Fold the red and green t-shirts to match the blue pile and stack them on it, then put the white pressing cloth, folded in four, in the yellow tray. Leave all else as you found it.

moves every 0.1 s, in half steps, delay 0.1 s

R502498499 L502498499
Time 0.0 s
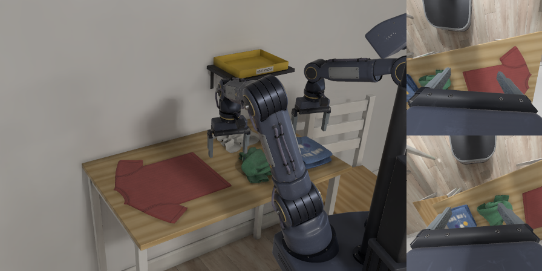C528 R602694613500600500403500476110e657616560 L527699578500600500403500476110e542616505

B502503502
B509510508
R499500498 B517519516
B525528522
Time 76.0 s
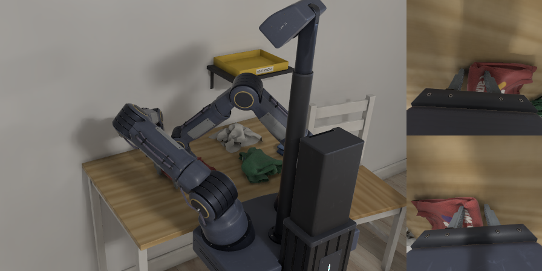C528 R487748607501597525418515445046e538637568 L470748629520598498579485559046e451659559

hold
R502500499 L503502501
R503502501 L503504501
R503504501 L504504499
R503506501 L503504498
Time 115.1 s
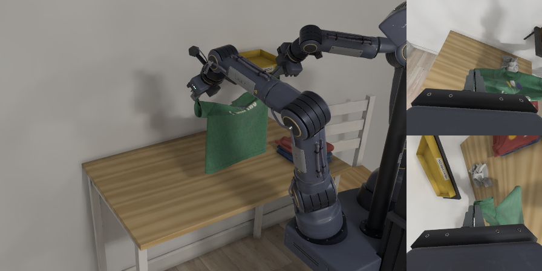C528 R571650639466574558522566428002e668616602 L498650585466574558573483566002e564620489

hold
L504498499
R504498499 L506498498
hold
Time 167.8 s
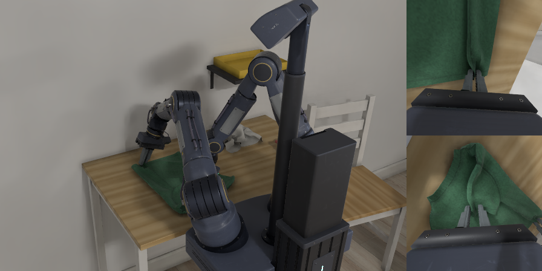C528 R498747593471595509409469529018e553623580 L446748641466593485421463451011e491657585

R507502495495500486500e499508523 L508498502510502483500
R508502497496500483500 L508498502511502480500
R509500496495500482500 L511498505511502480500
R514500493493500483500 L515498507510500483500
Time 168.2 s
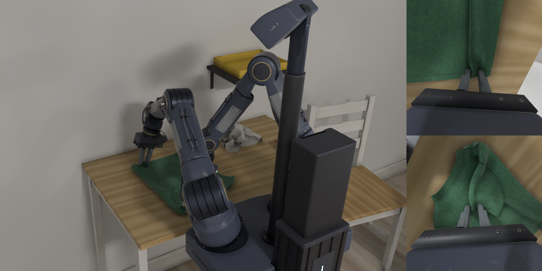C528 R499748593481598506406481529018e553624583 L447748642477597492417476450018e486653582

R522500490495500486500 L521498510510500486500
R526500489496500488500 L525498512506502488500
R529498489498500490500 L525496512505500489500
R525492495496498491503 L524490510506500491503
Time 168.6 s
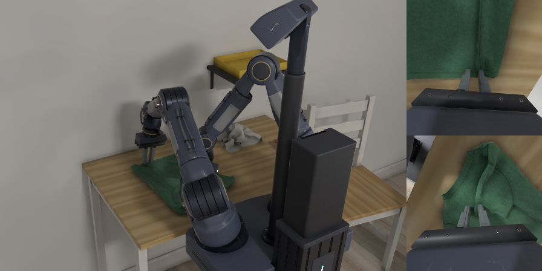C528 R504748591492600503405491530018e553625585 L451747644487599498415488449018e482652580

R518480497497492492500 L518480502504500495500
R513466501498488494507 L515468494502500496507
R513456501498486494500 L514458488502500496500
R513452505498482494500 L513452484502500496500
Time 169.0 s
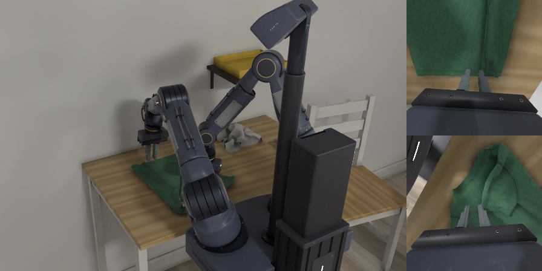C528 R507743591497600500403497524025e556623586 L455743645492600500414493449025e482649578

R515454511499476496500 L512454479502500496500
R519458521500472500500 L510460476
R524458532500470500500 L509460472502500499500
R530458543500470500503 L509458467501500497503
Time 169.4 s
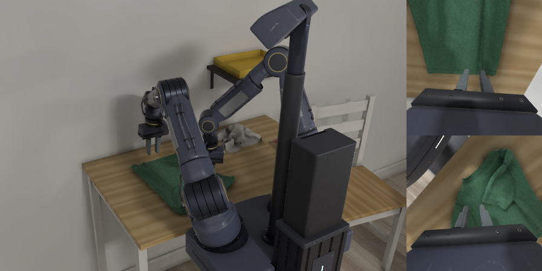C528 R511733595499600500400499506025e565620588 L457734640494600502414496449025e482642572

R533458550500470500500 L508456463501500497500
R537458557500470500500 L508456458501500497500
R543456565502470499500 L506454452
R546458573502472499500 L504456449501500497500
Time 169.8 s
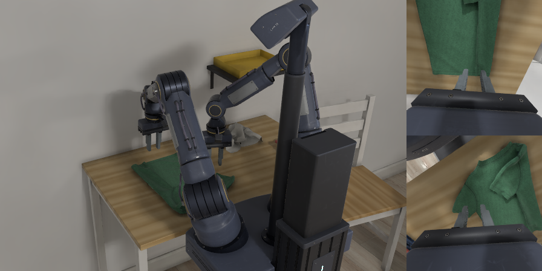C528 R518724606499600499401499483028e578618593 L459724632496600503414498449028e482633564

R549458581500470500500 L503456444502502496500
R540466565500476500503 L503466454502502499503
R520482532 L503482476500500500500
R505496507
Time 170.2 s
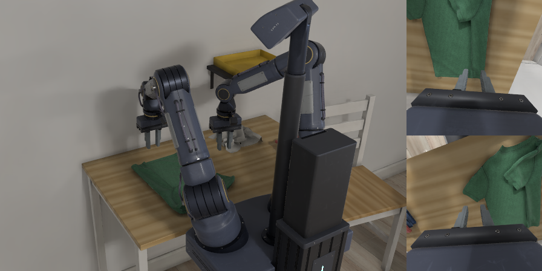C528 R527716621499600499406499466028e589617595 L459717622497600504414499450029e482625552

hold
hold
hold
hold
R476504539504494502500 L534504479499492498500
